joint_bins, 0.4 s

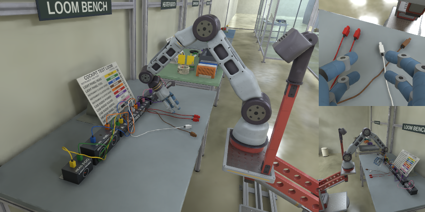R joints 2 34 104 -18 79 -104, 683 -92 127, -59 -28 -76, -37 93 -5, 42, tips 18 -29 147, 18 29 147, -18 29 147, -18 -29 147. Torso joints 415. Base. Camera 421 1015 679, 27 -86 -44, -94 -33 4

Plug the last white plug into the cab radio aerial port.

121 147 147 117 133 132 85 128 128 128 128 128 128 128 128 128 128 128 128 128 128 128 128
